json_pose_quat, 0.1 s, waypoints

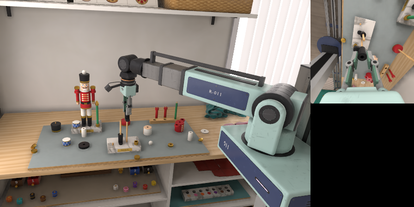R 443 -478 213, 1 -2 -100, 24 -97 2, 24. Base. Camera 585 594 705, -23 -89 -38, -97 23 6
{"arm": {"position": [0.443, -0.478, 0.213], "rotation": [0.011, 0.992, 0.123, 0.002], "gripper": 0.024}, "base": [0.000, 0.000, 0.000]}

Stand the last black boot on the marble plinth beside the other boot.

{"arm": {"position": [0.443, -0.478, 0.172], "rotation": [-0.002, 0.991, 0.130, 0.004], "gripper": 0.001}}
